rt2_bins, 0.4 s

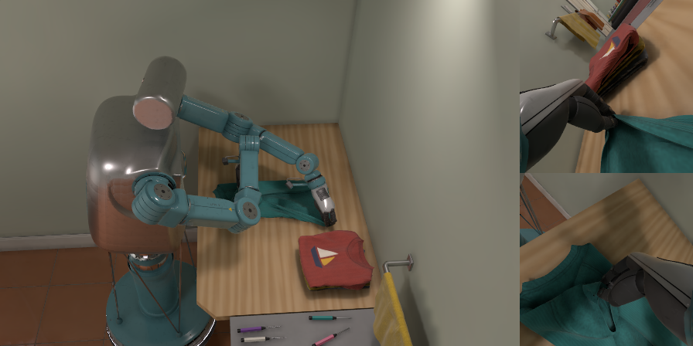R 362 95 802, -3 -47 -88, -4 88 -47, 0, tips 16 42 123, 22 56 125, 4 54 123. L 642 -87 792, 22 -14 -97, -29 93 -20, 0, tips 16 -36 126, 21 -51 126, 5 -50 126. Base. Camera 221 -1229 2220, 11 70 -71, 99 -14 2

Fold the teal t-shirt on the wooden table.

0 128 128 128 128 128 128 215 127 113 132 128 138 131 128 133 130 128 128 128 128 128 128 223 127 144 132 129 112 130 127 115 129 128 128 128
